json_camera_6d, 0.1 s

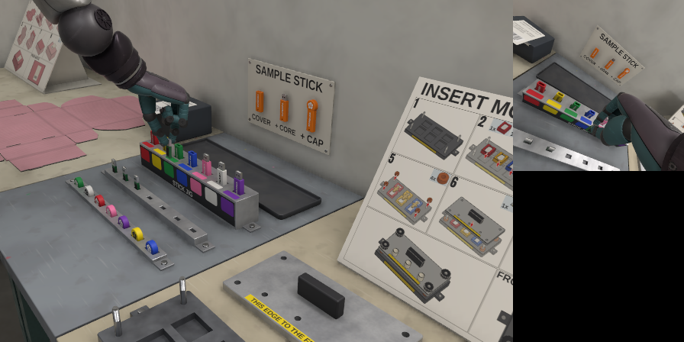R -159 -60 896, 3 90 44, 83 -27 49, 0, tips 15 40 124, 16 55 126, 7 44 66, -9 41 59, -21 40 53. Base. Camera 447, 1 -91 -42
{"arm": {"position": [-0.159, -0.060, 0.896], "rotation": [-0.556, -0.354, 0.752, 0.831, -0.271, 0.487], "gripper": 0.000, "thumb": [0.015, 0.040, 0.124], "index": [0.016, 0.055, 0.126], "middle": [0.007, 0.044, 0.066], "ring": [-0.009, 0.041, 0.059], "little": [-0.021, 0.040, 0.053]}, "base": [0.000, 0.000, 0.000]}

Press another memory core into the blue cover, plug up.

{"arm": {"position": [-0.124, -0.073, 0.922], "rotation": [-0.552, -0.355, 0.754, 0.833, -0.270, 0.483], "gripper": 0.000, "thumb": [0.016, 0.049, 0.122], "index": [0.017, 0.046, 0.123], "middle": [0.007, 0.044, 0.065], "ring": [-0.010, 0.042, 0.058], "little": [-0.021, 0.040, 0.053]}, "base": [0.000, 0.000, 0.000]}
